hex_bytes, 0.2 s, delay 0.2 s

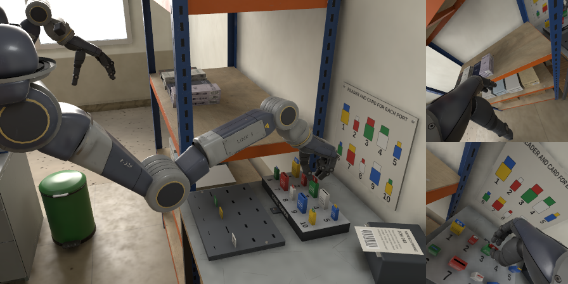R 258 504 819, 6 100 4, 95 -7 31, 12, tips 15 33 124, 23 60 125, 7 60 125, -10 41 62, -22 40 56. L -377 324 1111, 0 100 0, -85 0 -52, 96, tips 15 12 123, 21 -106 124, 4 -106 125, -13 -107 122, -28 -104 102. Base. Camera 583, -1 44 90, 100 2 0

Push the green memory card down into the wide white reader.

8546DD7BE80C80080FE028008008008008008008008008008007FE812800800800800800800800800800000800800800800800800800800800800800800800800800800800800
